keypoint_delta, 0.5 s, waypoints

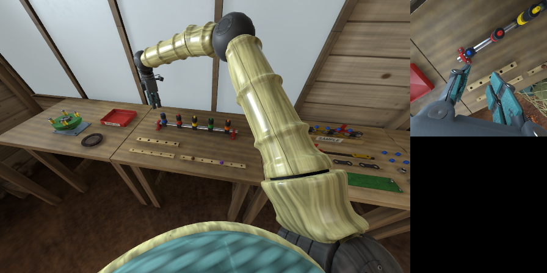R -295 436 750, 0 100 0, 52 1 -85, 44. Head -22 43. Camera 667, 0 69 73, 100 0 0

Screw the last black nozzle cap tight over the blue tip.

R500497497499501498499501498
